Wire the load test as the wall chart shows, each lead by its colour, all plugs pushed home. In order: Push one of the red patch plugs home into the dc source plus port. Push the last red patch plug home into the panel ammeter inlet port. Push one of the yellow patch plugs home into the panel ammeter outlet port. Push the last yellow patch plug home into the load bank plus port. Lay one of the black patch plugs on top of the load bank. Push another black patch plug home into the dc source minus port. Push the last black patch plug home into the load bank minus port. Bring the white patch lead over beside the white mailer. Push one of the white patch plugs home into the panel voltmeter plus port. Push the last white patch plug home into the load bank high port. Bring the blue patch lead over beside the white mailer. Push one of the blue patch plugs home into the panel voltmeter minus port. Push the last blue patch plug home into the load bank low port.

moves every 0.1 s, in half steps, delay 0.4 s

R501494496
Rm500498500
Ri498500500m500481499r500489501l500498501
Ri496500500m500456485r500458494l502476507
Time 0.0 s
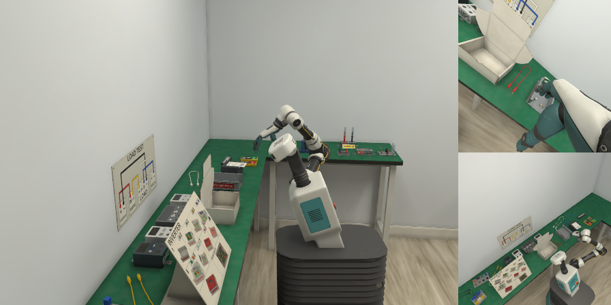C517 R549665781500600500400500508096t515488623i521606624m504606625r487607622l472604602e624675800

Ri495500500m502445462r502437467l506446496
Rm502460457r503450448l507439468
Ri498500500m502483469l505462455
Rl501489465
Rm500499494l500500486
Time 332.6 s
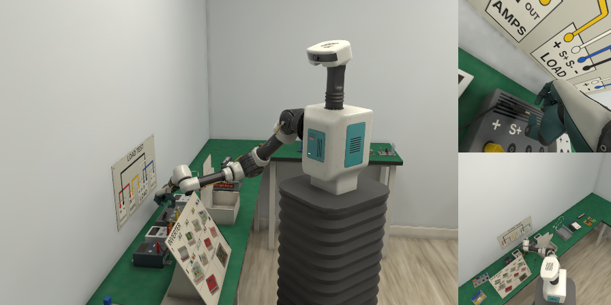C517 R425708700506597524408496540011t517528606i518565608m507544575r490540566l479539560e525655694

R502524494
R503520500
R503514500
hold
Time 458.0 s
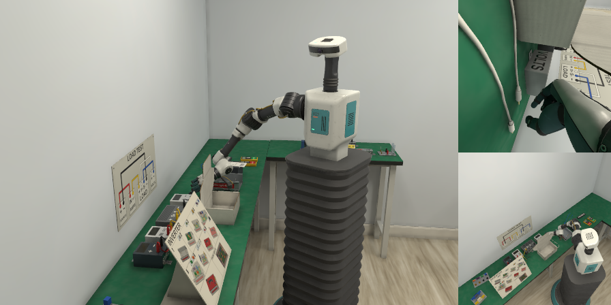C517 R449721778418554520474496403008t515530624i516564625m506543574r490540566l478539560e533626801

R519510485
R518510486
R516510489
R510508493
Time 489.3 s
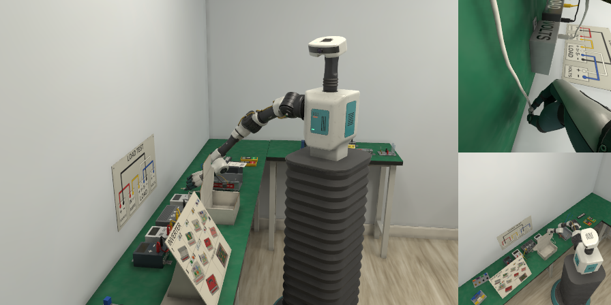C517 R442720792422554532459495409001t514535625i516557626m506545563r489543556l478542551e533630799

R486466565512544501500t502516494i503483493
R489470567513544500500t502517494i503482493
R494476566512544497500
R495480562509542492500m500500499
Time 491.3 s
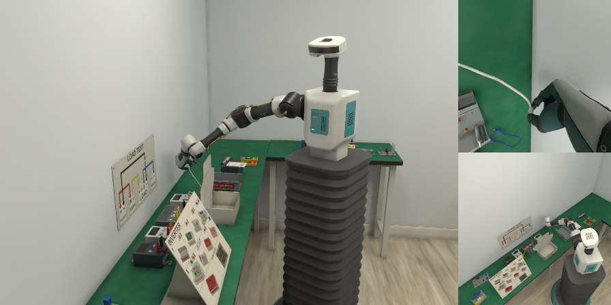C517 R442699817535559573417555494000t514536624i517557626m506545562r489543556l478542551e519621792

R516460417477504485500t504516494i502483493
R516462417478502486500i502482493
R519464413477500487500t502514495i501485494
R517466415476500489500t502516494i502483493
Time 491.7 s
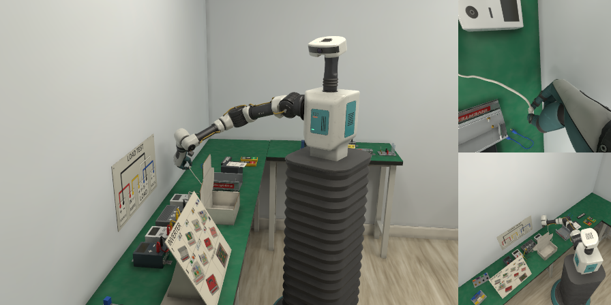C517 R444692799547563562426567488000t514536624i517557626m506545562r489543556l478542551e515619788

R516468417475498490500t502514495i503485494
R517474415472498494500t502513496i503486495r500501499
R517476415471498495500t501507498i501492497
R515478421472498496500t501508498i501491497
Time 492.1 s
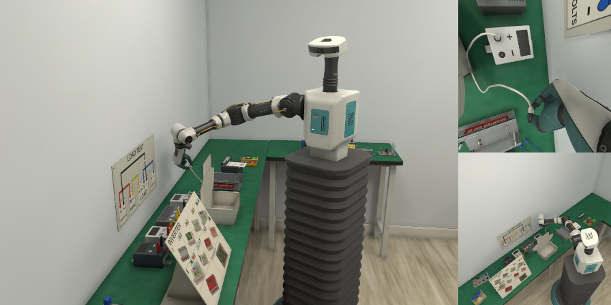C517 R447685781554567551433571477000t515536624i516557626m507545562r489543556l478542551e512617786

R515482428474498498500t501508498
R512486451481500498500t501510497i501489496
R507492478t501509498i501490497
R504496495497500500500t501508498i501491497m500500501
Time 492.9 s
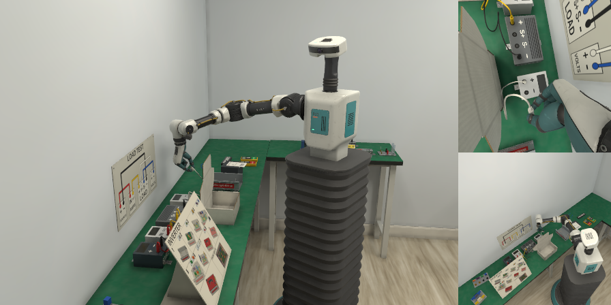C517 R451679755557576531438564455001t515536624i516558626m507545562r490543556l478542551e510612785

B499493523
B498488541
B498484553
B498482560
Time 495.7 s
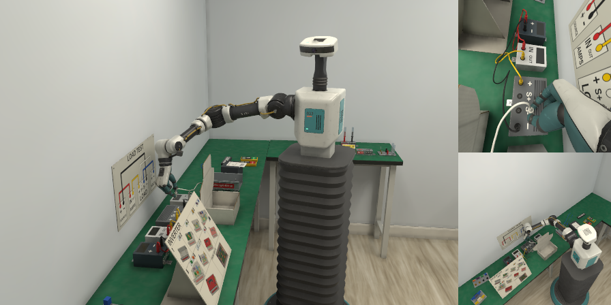C517 R436694705542589518451539422000t513536624i516557626m507545563r490542556l478542551e485614764

R508510499462506494500t503517494i502482493
R511504499466504494500t504515495i503485494r500500499
R508500499478502496500t503509497i502490496l500500499
Rt503508498i501492497
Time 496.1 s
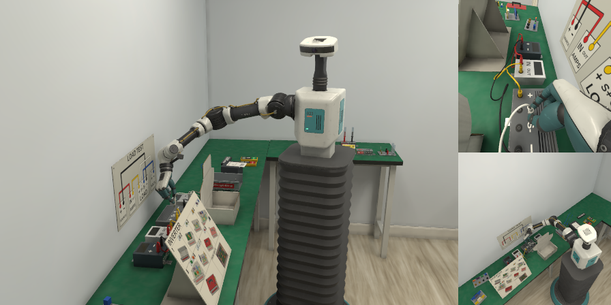C517 R435700702543589488447514416000t513536624i516557626m507545563r490543556l478542551e486616766

Rm500500501l501500500
Rr500500501
hold
hold
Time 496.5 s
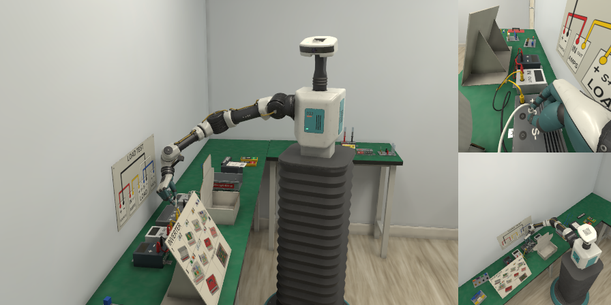C517 R436702701546583470445500416000t513536624i516557625m507545562r490543556l478542551e488622766

hold
R504496501
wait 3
R510498493501500498500
R518502486504500495500
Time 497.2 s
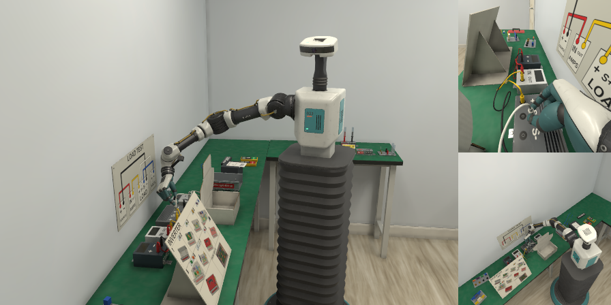C517 R436702701546583470445500416001t513535624i516557625m507545563r490543557l479542551e488622765

R522506481504500495500
R520508480504500495500
R518512483504500495500
R514512488
R510508493501500498500
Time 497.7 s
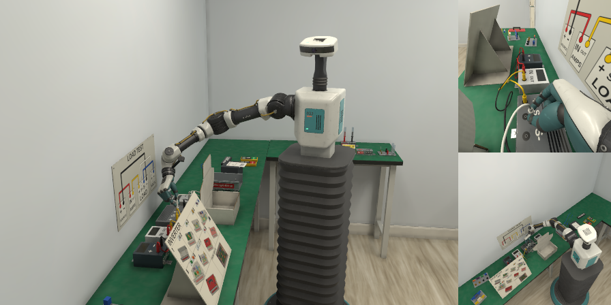C517 R438703699548583471446502416001t513535624i516557625m507545563r490543557l479542551e488622766

hold
hold
hold
hold
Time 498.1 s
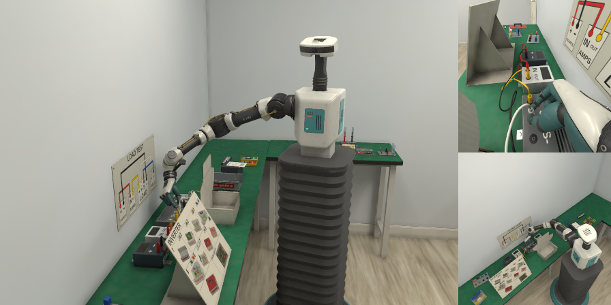C517 R441706697550582473446505416001t513535624i516557625m507545563r490543557l479542551e489626765

R501496498504500498500
R500498500509500495500
R500498497510500493500
R501498498509500495500
R502496497505500496500
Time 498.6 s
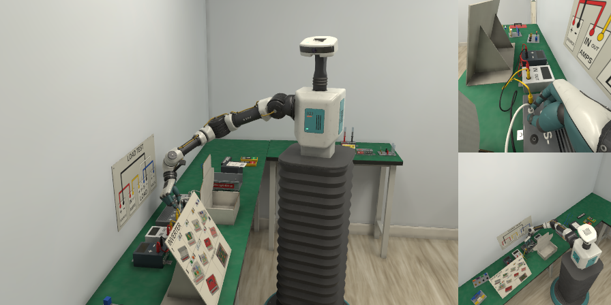C517 R441706697550582473446506416001t513535624i516557625m507545563r490543557l479542551e490627765

hold
hold
hold
hold
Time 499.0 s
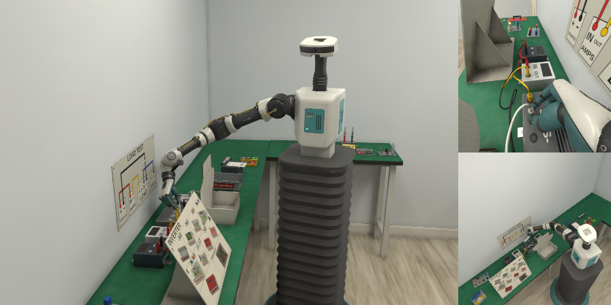C517 R440706697554581478446513417001t513535624i516557625m507545563r490543557l479542551e490629762

hold
Rt503510497
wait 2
R504498498
R504500498
R503502500
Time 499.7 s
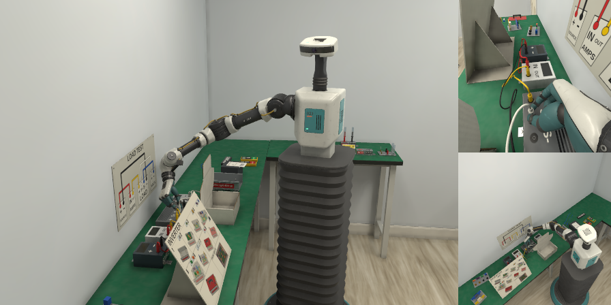C517 R440706696554581478446514417001t513535624i516557625m507545563r490543557l479542551e490630762

R503502500
R503502500
R503502500
R503500500
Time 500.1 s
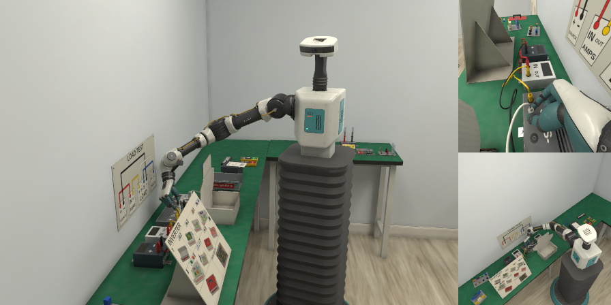C517 R440707696554581478446514417000t514536624i516558626m507545563r490543557l479542551e490630762

R503500500
R504502501
R506502499
R503496500t502510497i501491497r500500499
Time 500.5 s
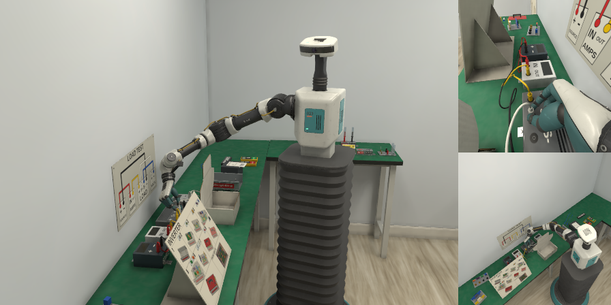C517 R440708696554581478446514417000t514536624i516558626m507545563r490543557l479542551e490632761

R503494500t502512496i502489496
hold
hold
Ri502488496m500500499
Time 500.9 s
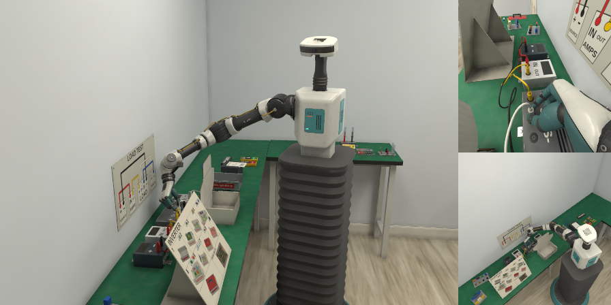C517 R440709696554581478446514417000t514536624i516558626m507545563r490543557l479542551e491632761

hold
Rt502510497i501490497
R504498498t502509497i501491497
R503500500499500502500
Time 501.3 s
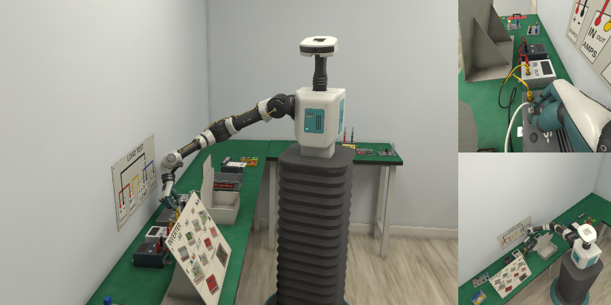C517 R440709696554581478446514417000t514536624i516558625m507545563r490543556l479542551e491632761

R504502501
R504504501496500502500t502510497i501490497
R504504501t502512496i502488496
R503506500498500503500t502514495i502486495
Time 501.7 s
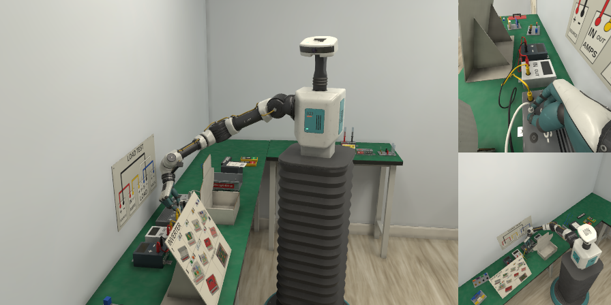C517 R440709696554581478446514417000t514536624i516558626m507545562r490543556l479542551e491632761

R503504500t503516494i503484494
Rt502518494i503483494
Rt502519493i503481492
hold
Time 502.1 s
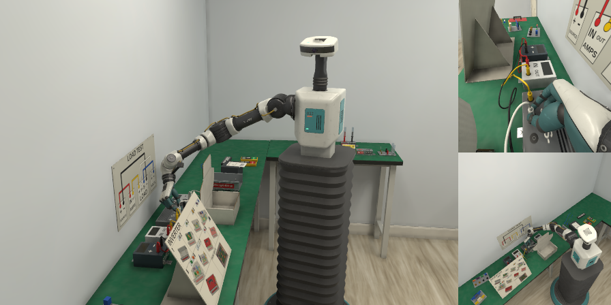C517 R440709696554581477446511416000t514536624i516557626m507545562r490543556l479542551e491633761

hold
R504502501499502502500
R504504501
R504506501496500502500
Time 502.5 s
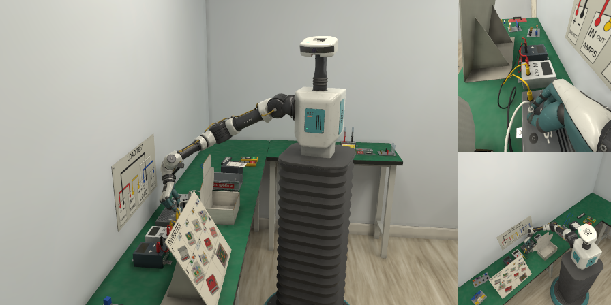C517 R440710696553582476446510416000t514536624i516557626m507545562r490543556l479542551e491633761

R503506500496500502500
R503506500
hold
hold
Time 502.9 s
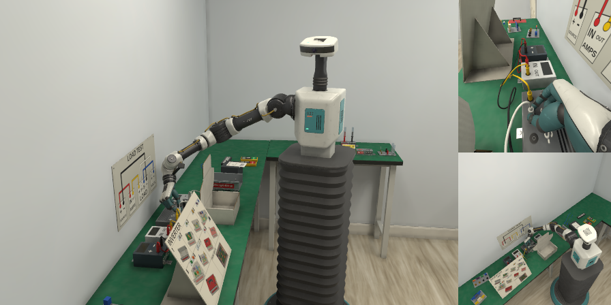C517 R440710696552582475446509417000t514536624i516557625m507545562r490543556l479542551e491633761

R504506501499500502500
R504508501496500505500
R504508501495500504500
R504508501495500504500
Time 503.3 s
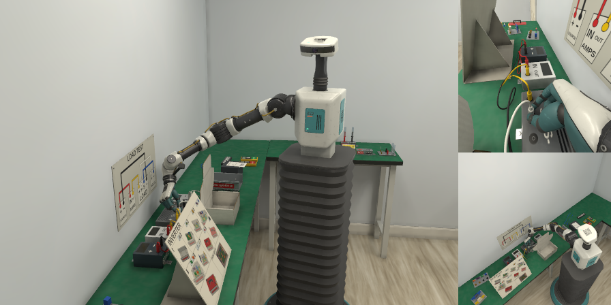C517 R440710696552581473446507416000t515536624i516557625m507545562r490543556l479542551e491634761

hold
R506508499
hold
Rt499519493i503482493
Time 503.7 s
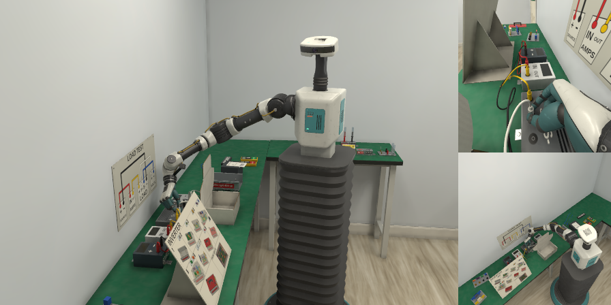C517 R440711696550582471446504416000t515536624i516557625m507545562r490543556l479542551e491633761

hold
hold
R504500498
R504496498t499514495i502486495
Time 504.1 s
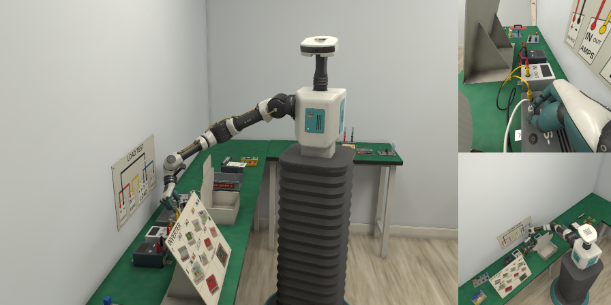C517 R440711696549582470446502416000t516536624i516557625m507545562r490543556l479542551e492634761

R504496498t500505499i501495499
Rt501499500i500501500
Rt501497500i500503500
Rt500495500i499505500
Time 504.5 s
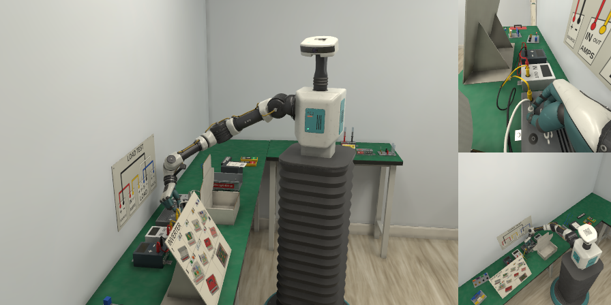C517 R440711696549582470446502416000t515536624i516557625m507545562r490543556l479542551e491633762

R504496498t500496500i499504500
Rt500498500m500500501r500500501
Rm500500502r500499502l500498503
Rm500499507r500498506l500498505
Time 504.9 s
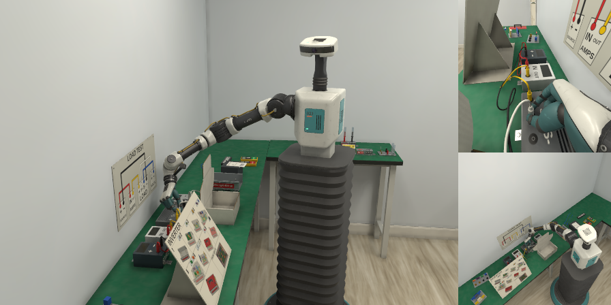C517 R440711696549582470446502416003t515534624i516559626m507545562r490543556l479542551e491632762

Rt500499500m500499505r500499504l500499504
Rm500499507l500500502
Rm499500505r500498503l500500502
Rm499500505r500498504
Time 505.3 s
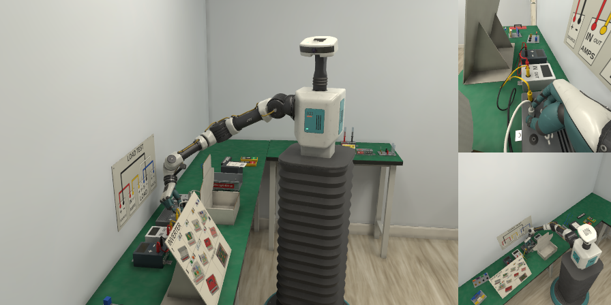C517 R440711696549582470446502416008t515531624i515563626m507545563r490543557l479541552e491632762

hold
Rl500500502
Rr500501501
R504486498500498503500r500501501
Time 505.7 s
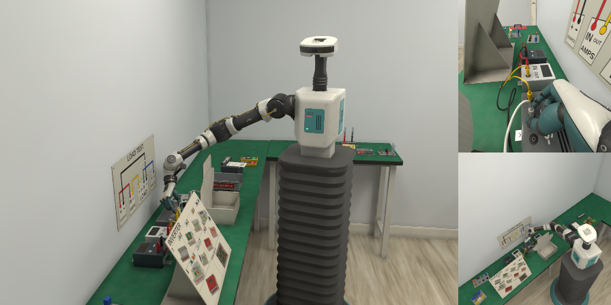C517 R440711696549582470446502416008t515530624i515563626m507543571r490541562l478540556e491632762

R507468498500496503500l501499501
R515458497501492506500
R525458494501488508500l501500501
R536472492503486510500
R542490492503484510500
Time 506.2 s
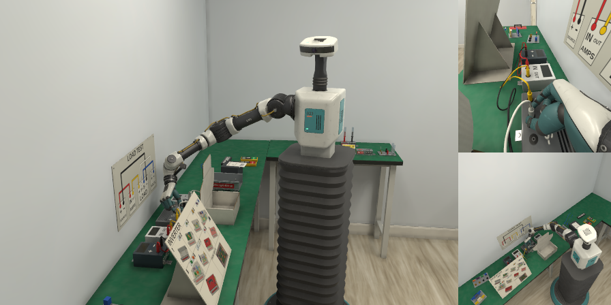C517 R440710696549582470446502416008t515530624i515563626m506543574r490540565l478540559e491632763

R536508492502488507500
R524520495502492504500
R512518497
R506510499m500500501
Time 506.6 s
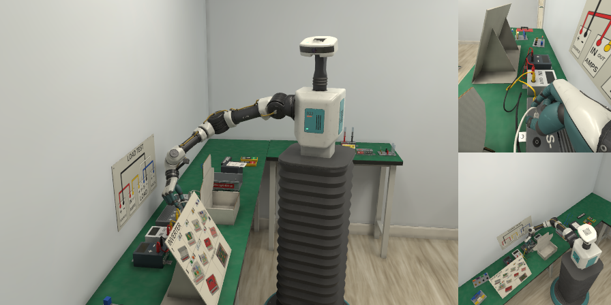C517 R444703695547585475452500412008t515530624i515563626m506543574r490540566l479539560e488621767

hold
Rm500501502
hold
Rt500501500m500501503
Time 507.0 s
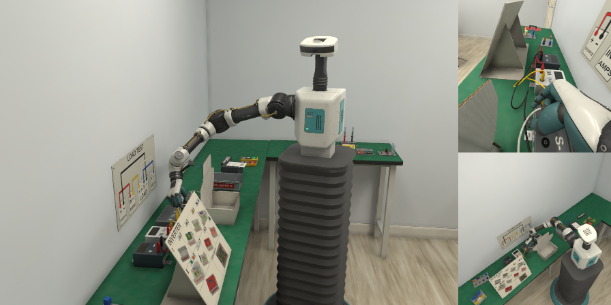C517 R449706694545587479458500409008t515530624i515563626m506543573r490540566l479539560e489622768

R502504501
R502510501
R503512500m500500502
R502514501
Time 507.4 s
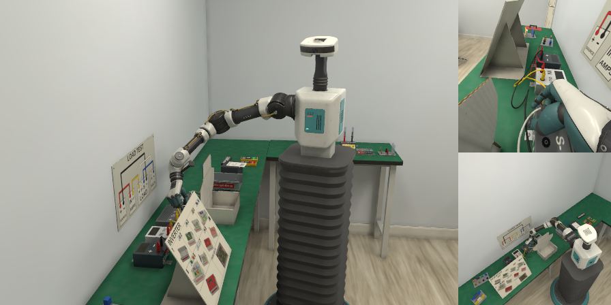C517 R449707694545587479458500409009t515530624i515563626m506544573r490540566l479539560e489622768

R502514501
R502514501
R503518502
R503520502m500500501r500500502
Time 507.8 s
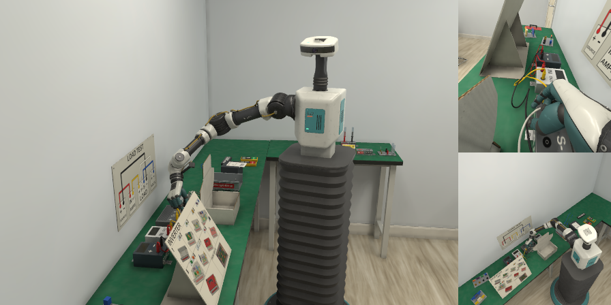C517 R449708694545587479458500409008t515530624i515563626m506544574r490540566l479539560e490624768

R505520504t501499501
R503520502m500499501r499500502
R505522504
R505524504t501500500
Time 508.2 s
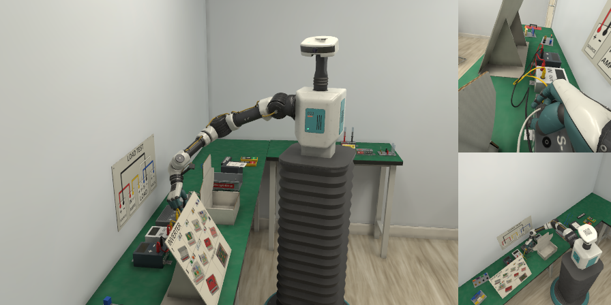C517 R449710694544587479458499409008t515531624i515563626m506544574r490540565l479539560e491627767

R505526506i500501500r500500503
R505530506
R507534508r500500504
R507536508t500500499m500501504r500500505
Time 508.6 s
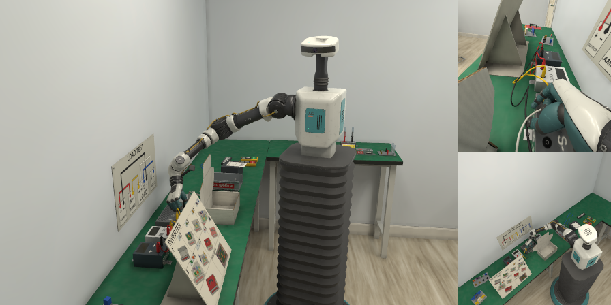C517 R449712694543588479459499409008t515530625i515563626m506543573r490540564l479539560e492630766

R498498499500500500500
R498498499m499501505r501500506
Rm499501504r501500505
hold
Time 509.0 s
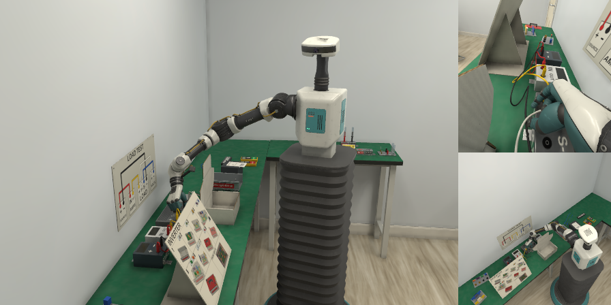C517 R449713693542588479459498409008t515530625i515563626m507542572r489540563l479539560e492632765

Rm499502503r500501503
hold
R500504500
R495494504t500500501m499502502
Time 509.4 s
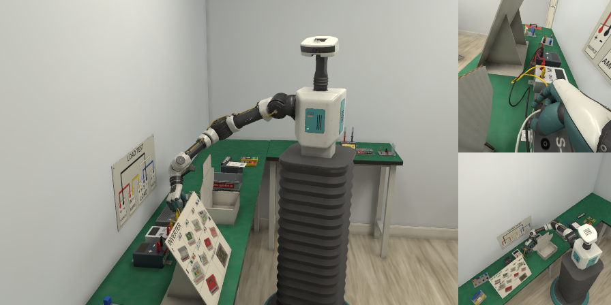C517 R448712693541589479459498409008t515530624i515564626m507542575r490539567l479539560e492630766

R484480508r500500501
R473468512
R465460516m500501500r500500499
R467454517m500501499r500500498
R476448512m500500498
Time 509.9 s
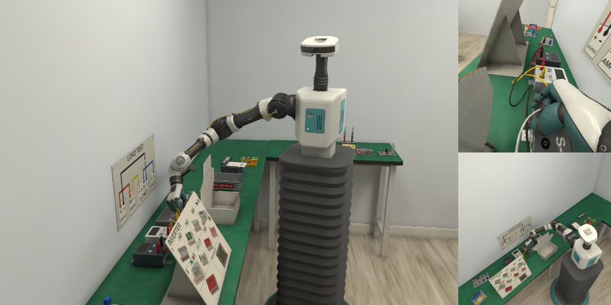C517 R448711694542588479459498409008t515530624i515564626m506543576r490540568l479539560e492629766

R483442502499500502500m501499498
R486440489495500506500
R489444471490498510500
R492450461486498515500
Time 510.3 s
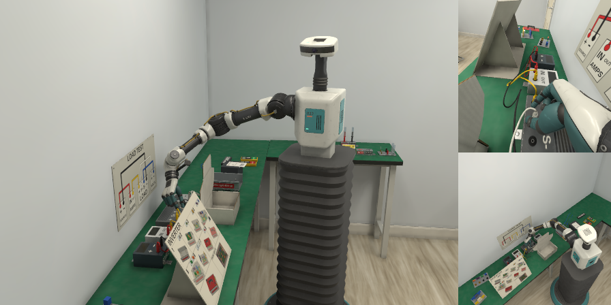C517 R442705696542588479459498409009t515530625i515564626m506545576r490540568l479539560e489624766

R496458459485498513500
R498468466489498511500
R500480480492500507500
hold
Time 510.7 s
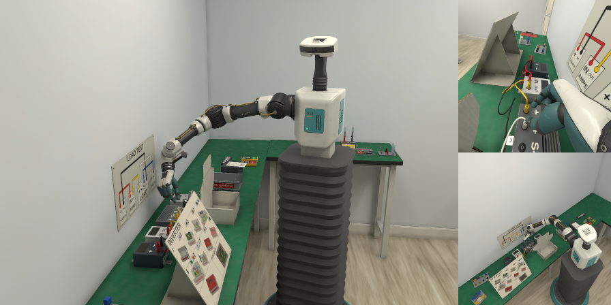C517 R438694694539589476459494409009t515530625i515564626m506544575r490540567l479539560e485613765

hold
hold
B498499500
B493498499
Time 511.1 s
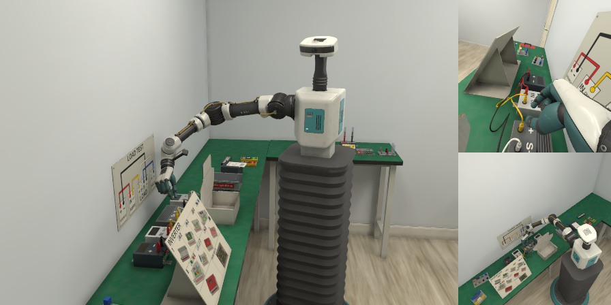C517 R436688687532590469461483409009t515530625i515564626m507544574r490540567l479539560e484610765

B487495497
B480493495
B473491494
R505494506 B467489493
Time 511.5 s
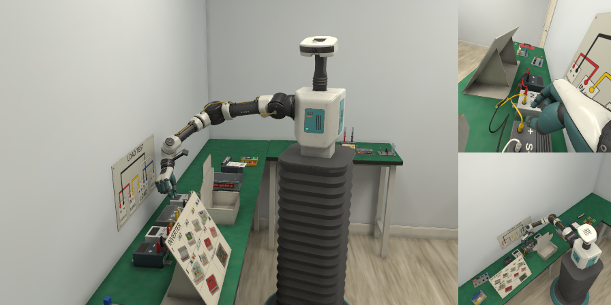C517 R436688687532589469461483410009t515530625i515564626m507544574r490540567l479539560e484610765

B463487492
B459486491
B456485490
B454484490
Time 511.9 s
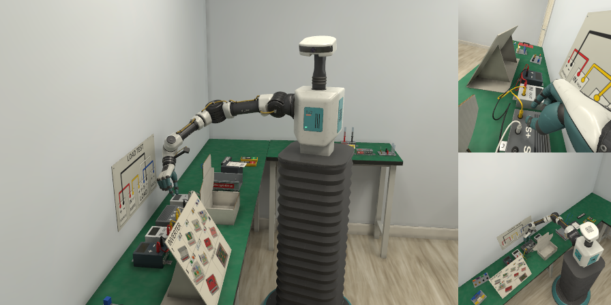C517 R436688697532589469460483410009t515530625i515564626m507544574r490540567l479539560e486610775

B452483490
B452484489
B452484489
B454485490
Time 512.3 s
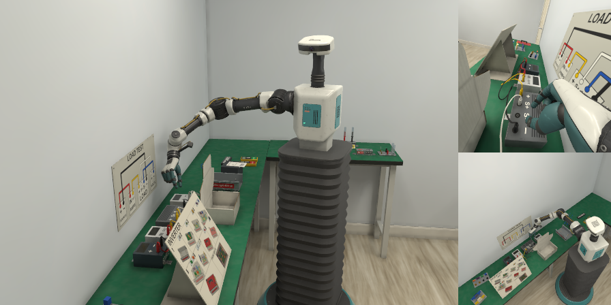C517 R438688720531589468458483411009t515530625i515564626m507544574r490540567l479539560e489610796

B456485491
B460486491
B465488492
B470490493
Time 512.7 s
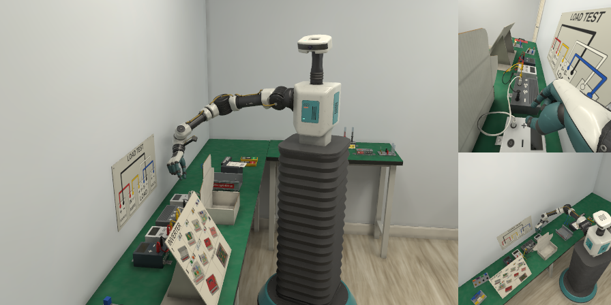C517 R441688751530589466454482413009t515530625i515564626m507544574r490540567l479539560e494610822

B475491495
B482494496
B488496497
hold
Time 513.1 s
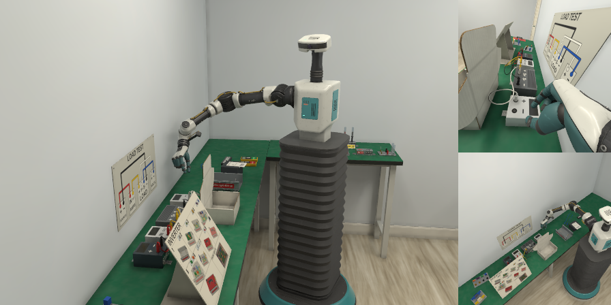C517 R444688773529589466452482414009t515530625i515564626m507544574r490540567l479539560e499610843

B497499500
B493497499
B487494497
B481491496
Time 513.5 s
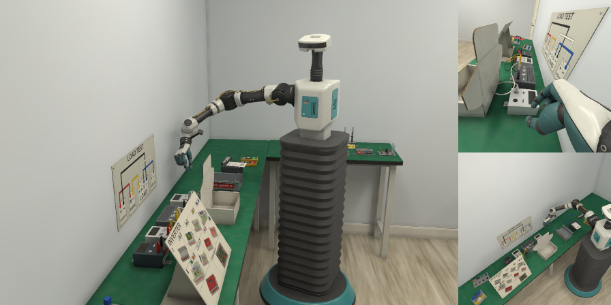C517 R446688782529589465451482415009t515530625i515564626m507544574r490540567l479539560e502610853

B476489495
B471487494
B467485493
B463484492
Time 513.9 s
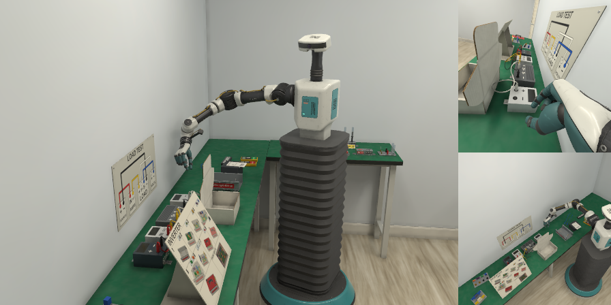C517 R445688784529590466451483414009t515530625i515564626m507544574r490540567l479539560e502610857

B461483492
B458482491
B457481491
B457481491
